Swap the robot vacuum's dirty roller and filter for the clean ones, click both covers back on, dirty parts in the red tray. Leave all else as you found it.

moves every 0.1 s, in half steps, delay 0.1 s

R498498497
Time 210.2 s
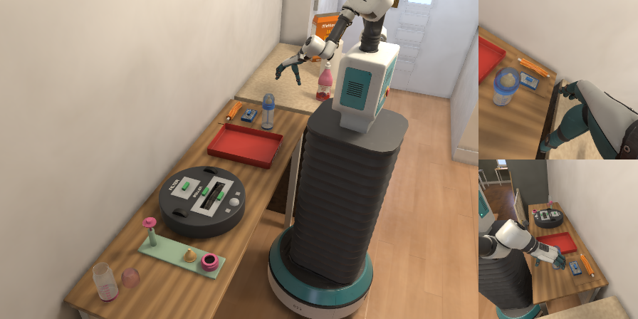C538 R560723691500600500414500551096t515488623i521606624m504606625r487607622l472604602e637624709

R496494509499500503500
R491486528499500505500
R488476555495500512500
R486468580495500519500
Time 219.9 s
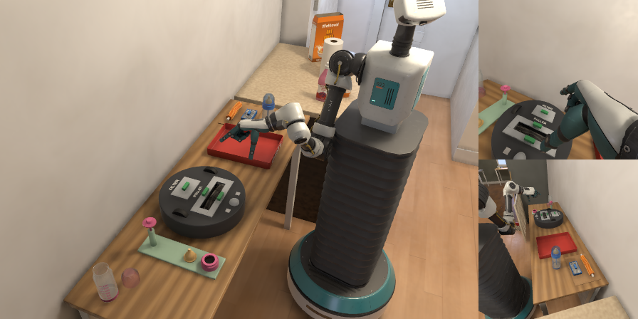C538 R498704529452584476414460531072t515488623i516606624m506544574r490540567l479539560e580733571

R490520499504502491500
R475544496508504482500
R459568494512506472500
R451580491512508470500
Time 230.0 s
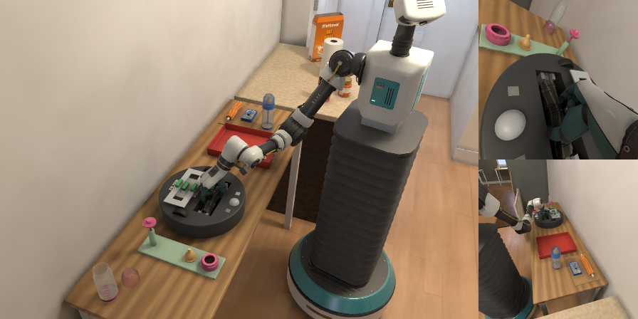C538 R476761525499600500412499453037t516511625i514582625m506544574r490540566l478539560e556729590

hold
Rt499497500i501500500
Ri500499500
Rt500499500i500495500
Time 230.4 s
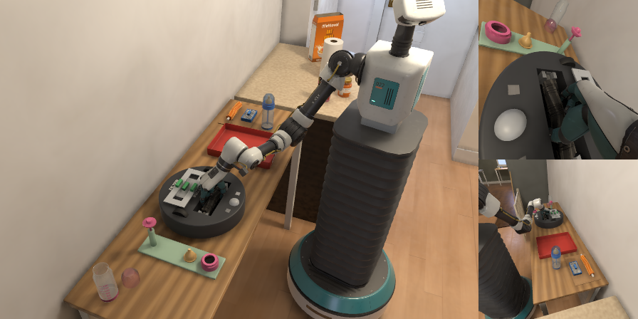C538 R475763525500600500412500452041t515509625i515585625m506544575r490540566l478539560e556729590

Ri499495500
Ri499499500
Rt500505500i500496500m500500499r500500499l501500499
Rt500509500i501492500m500500497r500500497l501500497
Rt500512499i501489499
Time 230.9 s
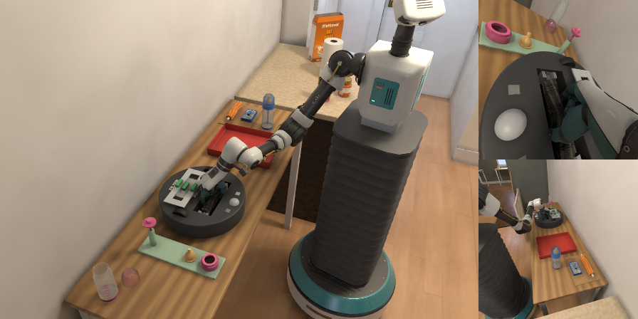C538 R476763525500600500412500452037t515511625i515582625m506544573r490540565l479539559e556729590

R503492501500508500500m500500497r500500497l501500497
R503488501500522500500t499512499i501488499m500500497r500500497l501500497
R503484498500534500500t499512498i502488499m500500497
R503484498501538502500t499513498m500500497r500500497l500500498
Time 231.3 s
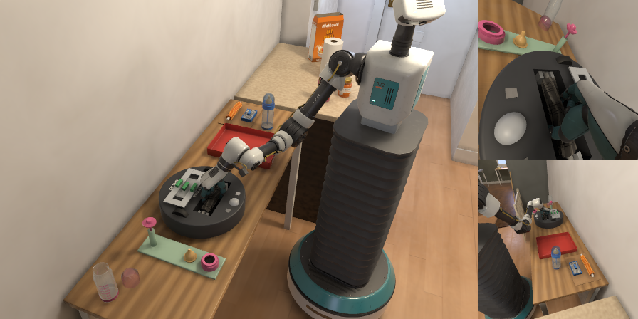C538 R476762526500600500406500465029t514516624i515576625m506544569r490540561l479539555e557729587

R502486496501538502500t501512499i501490499m500500497r500500497l500500498
R503486498501540502500t504511499m500500497l500500498
R503490498500540500500t504511499i500490499m500500497r500501497l500501498
R503492501500540500500t502508499m500500497l500501498
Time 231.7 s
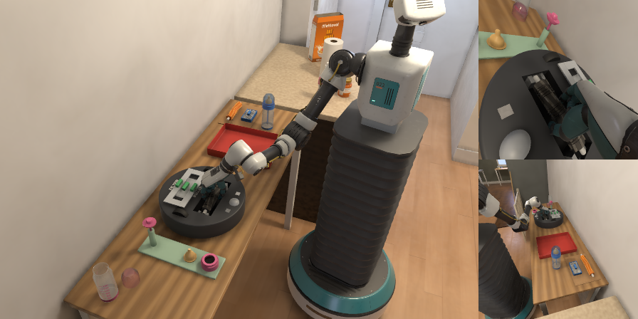C538 R476760525500600500400500491019t515523624i515570625m506544566r490540558l479540553e559728581

R503492501500540500500t500504500i500496500m500501498
R503490501501540502500t500502500i500497500m500501500r500502500l500501500
R503486501501538502500m500500501
R503478501501534502500t501504499m500500502r500501501l500500501
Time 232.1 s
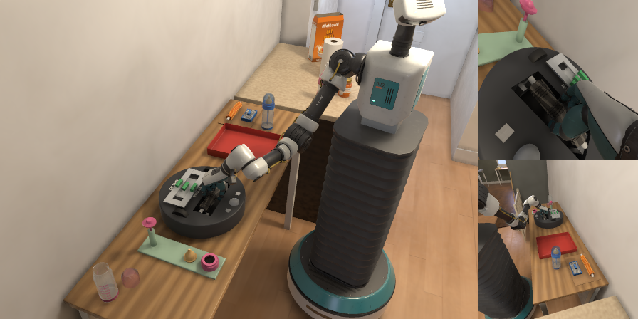C538 R476759525499600500402499519019t514523624i515570625m506544565r490542557l478541552e560726574

R504464500502524503500t501503499r499500502l500500501
R504444500502512508500t501506499i501495499
R507436500503498512500m500500501l501500501
R510438501500488516500
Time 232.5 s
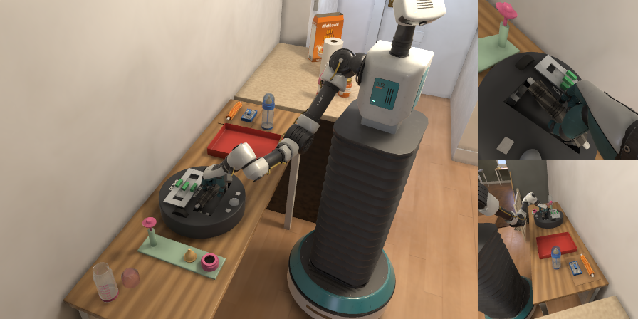C538 R476750525494600501404494529018t515524624i515569625m506544566r490542559l478541553e560724571

R513452502499480519500t501507499i501493498
R513458502496472521500t501508499i501492498m500500499r500500499l500500499
R513462502496468521500t501509498i501491498m500500498r500501498
R513462502494468522500t501510498i500490498m500500497r500501497l500501498
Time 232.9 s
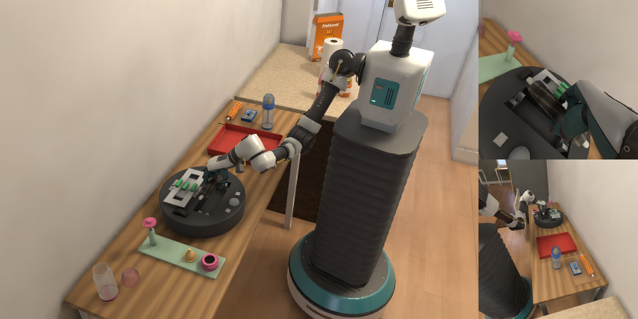C538 R477741525481598497402481512018t515524624i516569625m506544566r490542559l478541553e563729577

R514462501495468524500t502512498i501489498m500501498
R517464502495468524500t501511498m500501498
R518466503494468522500
R520468502494468522500
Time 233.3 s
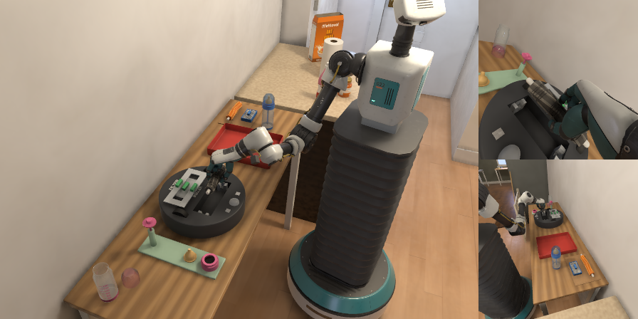C538 R480735525467594488406466491018t514524624i516568625m506545563r490543557l478542551e567734587

R522472501494468522500
R524476502494468522500
R527480503495468524500
R529482502495468524500
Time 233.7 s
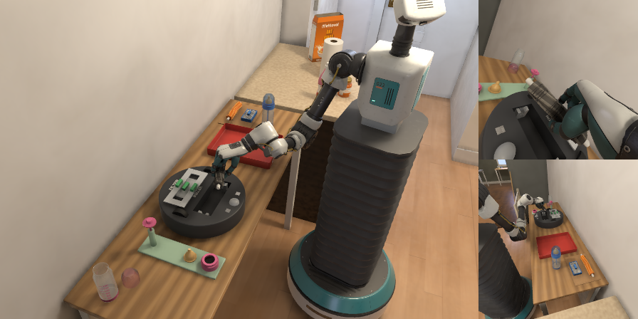C538 R484730525457587476417451472018t514524624i516568625m506545563r490543557l478542551e569737599

R531486501494468522500
R533490502496466521500
R535494501496468521500
R537496500494468522500
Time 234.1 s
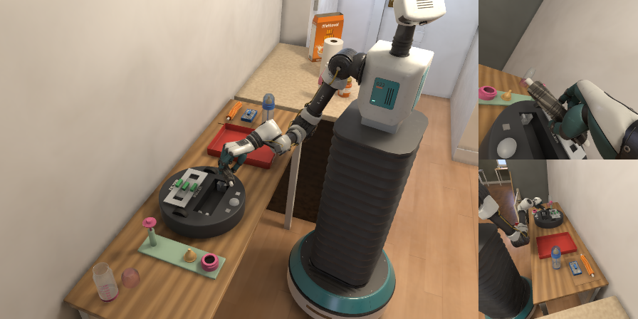C538 R490728525451579463434439457018t514524624i516568625m506545563r490543557l478542551e571738613

R530498499494474517500
R518498499
R506496499499496503500
hold
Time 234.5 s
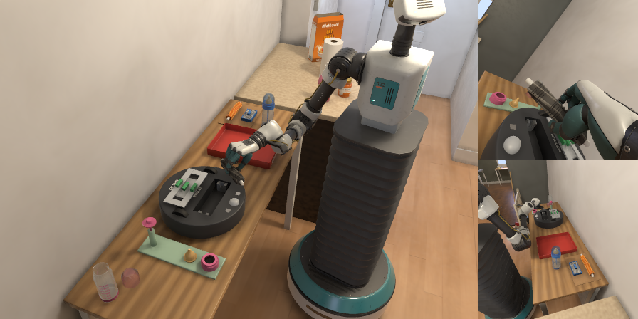C538 R493728524450574455444433451018t514524624i516568625m506545563r490543557l478542551e572737621

Rt503511498l500500499
hold
hold
R502498499
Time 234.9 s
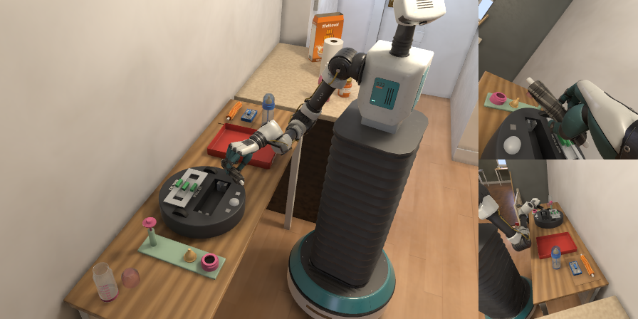C538 R493728524450574455445433451018t515524624i516568625m506545563r490543556l478542551e571737621

R501500497
hold
hold
R502496499
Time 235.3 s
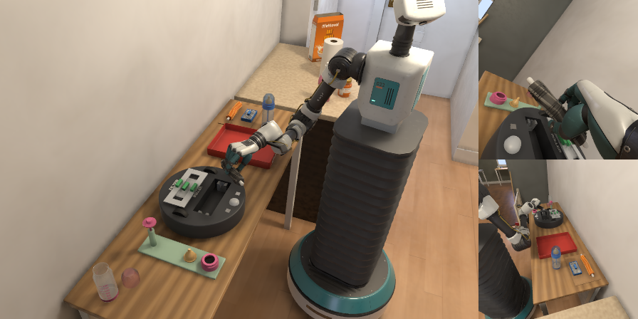C538 R493728524450574455445433451018t515524624i516568625m506545563r490543556l478542551e572737620

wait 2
B500500494
B500500482
B500500469
B500500457
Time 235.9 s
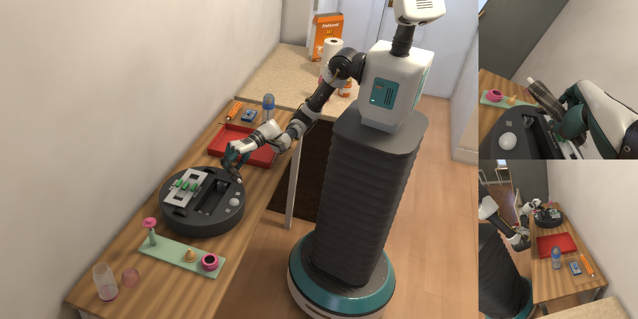C538 R490728531448574458442433454018t516524624i516568625m506545563r490543556l478542551e573737624

B500500447
B500500438
B500500431
Rt500511497 B500500425
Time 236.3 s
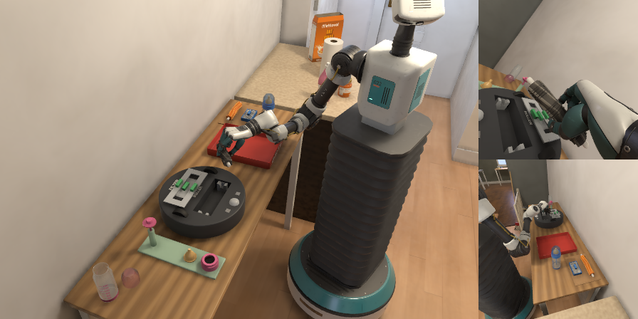C538 R484728558441574468435433464018t516524624i516568625m506545563r490543556l478542551e581737635

B500500421
B500500421
B500500423
B500500427
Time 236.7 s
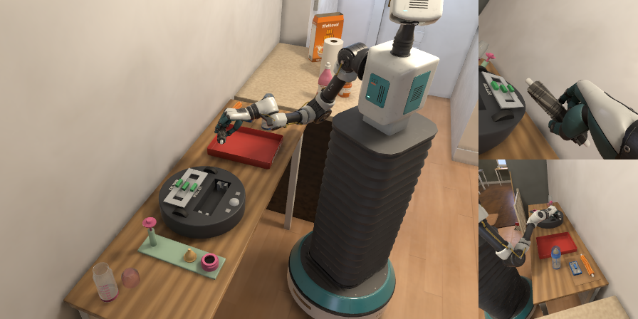C538 R482728595435574482429433480018t514524624i516568625m506545563r490543556l478542551e595737647

B500500433
B500500440
B500500449
Rt503511498 B500500460
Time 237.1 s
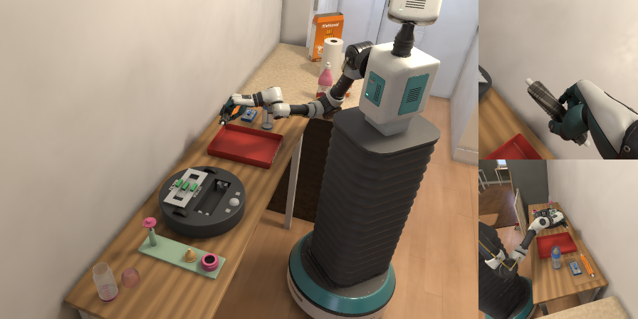C538 R487728624433574494426433494018t514524624i516568625m506545563r490543556l478542551e607737654

B500500472
B500500485
hold
hold
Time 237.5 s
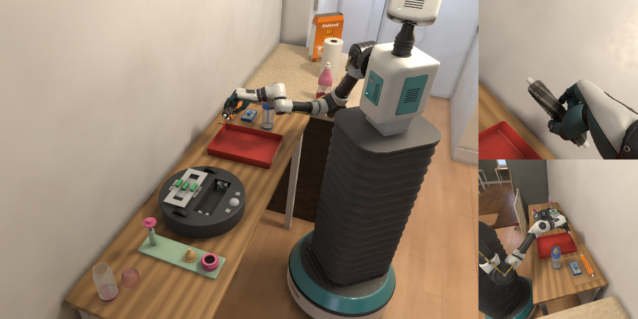C538 R490728632433574498426433498018t515524624i516568625m506545563r490543556l478542551e611737656

hold
hold
hold
R506516494507492492500
R508534491512484484500
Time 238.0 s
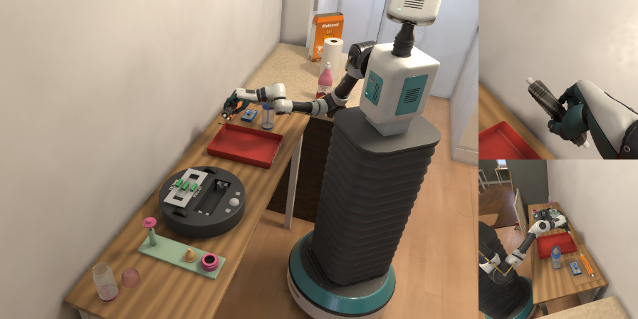C538 R490728632433574498426433497018t515524624i516568625m506545563r490543556l478542551e611737656

R512546489516478479500
R511548487518476478500
R511550487518476478500
R511548487518478478500
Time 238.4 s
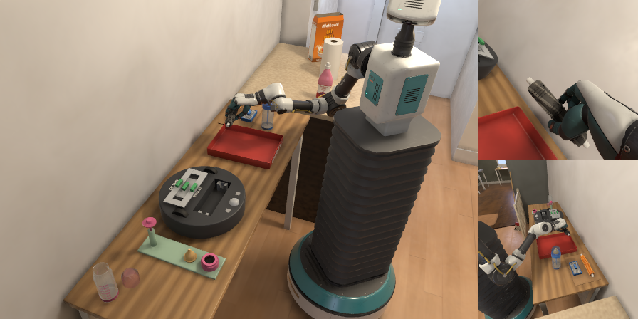C538 R492739630445583497419446478018t515524624i516568625m506545563r490543556l478542551e611736658

R511548487518478478500t500511498r500500499
R511548487518476478500
R511550487517476477500
R511550487518478478500
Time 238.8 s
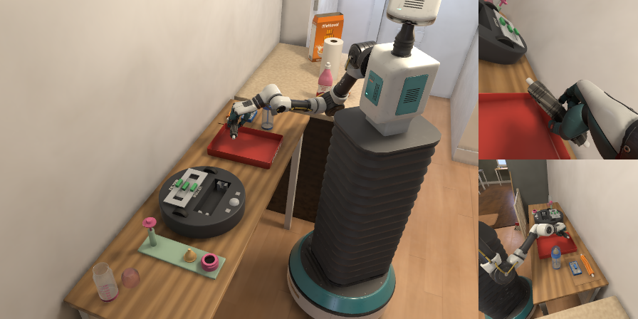C538 R495750628458591501417462459018t514524624i516568625m506545563r490543556l478542550e608735658

R509554488513482483500
R507556492509488488500
R504558495505494493500t502509499i501491498
R502556496t502508499i500492498
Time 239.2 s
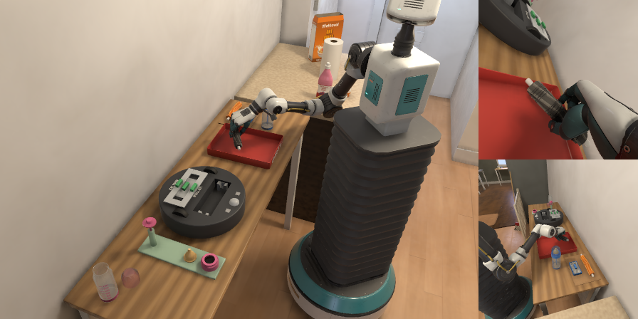C538 R496762626469595505418476447018t514524624i516568625m506545563r490543556l478542550e607737654

R503548498t502505499i500496499m500500501r500500501l501500501
R502534499m500499502r500500502l501499502
R502516499t501505499m500499503l501499503
Rt500505499r500499502
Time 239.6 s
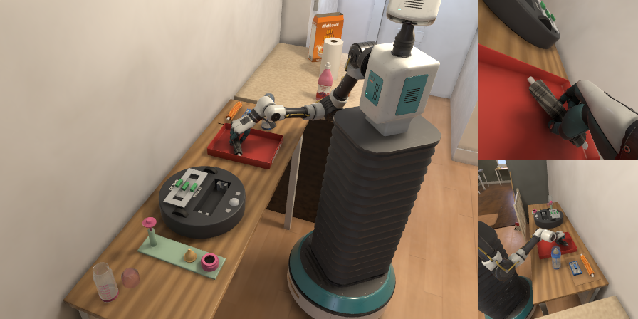C538 R496771626469595505419476447018t515524624i515569625m506545564r490543557l478541552e608738651

R502500499i501494499m500500502
Ri501495499
Ri501494499
R501502497t500502500i500497500
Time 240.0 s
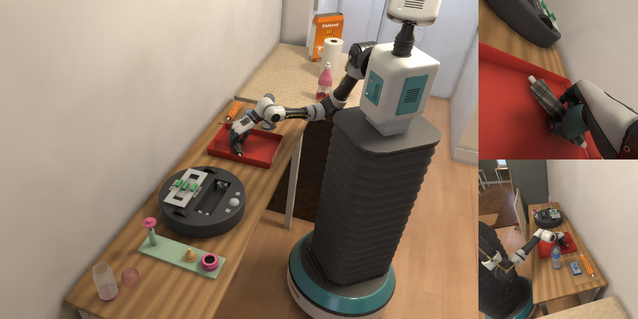C538 R497771626469595505419476447018t515524624i515569625m506544566r490542559l478541553e608738651

Rt500499500i499500500m500500499
Rt500498500i500502500
R500500500t501495500i500504500
R500486500t501493500i501506499m500500502r500500502l500500501
